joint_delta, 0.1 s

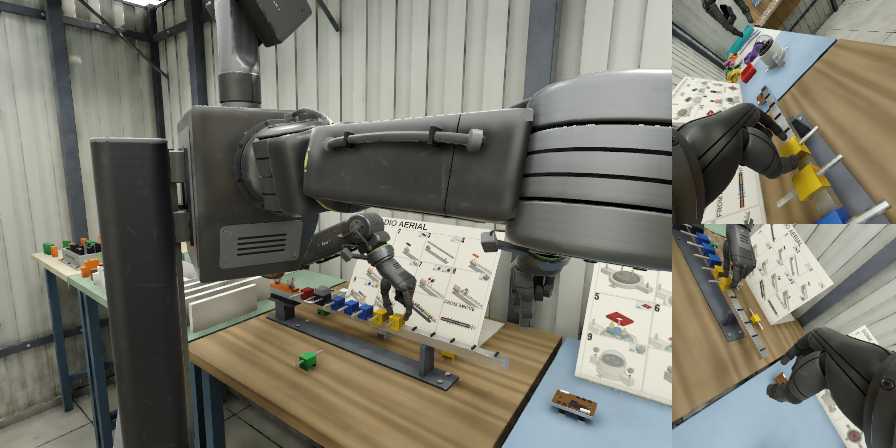R joints 100 83 -111 127 88 -44 -7, 413 -249 214, 0 0 -100, 64 77 0, 19, tips 13 17 105, 12 62 105, 5 36 62, -8 34 55, -18 33 50. L joints 21 30 -44 126 -136 79 171, 377 31 118, 2 3 -100, -38 93 2, 14, tips 13 -24 103, 12 -62 105, 6 -38 52, -8 -36 47, -19 -35 42. Torso joints 833. Base. Camera -86 -640 454, 42 89 -17, 90 -43 -1

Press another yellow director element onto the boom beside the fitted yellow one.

R500500500500500501500499t500501499i500500500m500501500r500500500l500500500 L584534458488618487440501t501500499i500500499m500500501r500501500l500500500 B500500500
